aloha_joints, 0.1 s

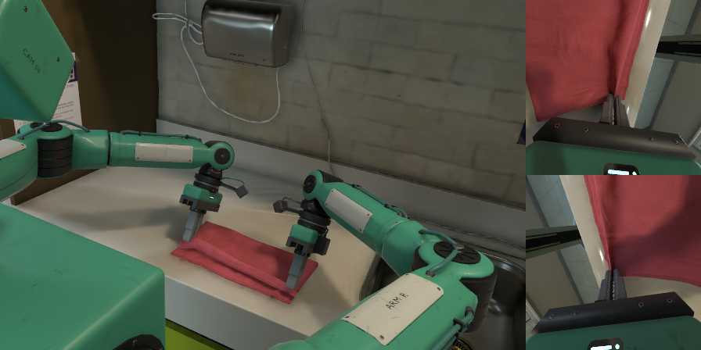R joints 86 24 -94 71 112 -102 -37, 608 -130 34, -50 4 -87, 86 -6 -50, 3. L joints 87 21 -96 63 109 -106 -50, 638 153 31, -50 3 -87, -87 6 50, 3. Torso joints 594. Camera -79 -339 606, 83 36 -42, 43 -90 8
[1.521, 0.372, -1.673, 1.101, 1.908, -1.846, -0.880, 0.03, 1.507, 0.420, -1.642, 1.243, 1.959, -1.781, -0.651, 0.03, 0.594]

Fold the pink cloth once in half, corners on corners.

[1.517, 0.378, -1.674, 1.107, 1.911, -1.848, -0.869, 0.04, 1.504, 0.413, -1.645, 1.236, 1.953, -1.785, -0.667, 0.04, 0.594]
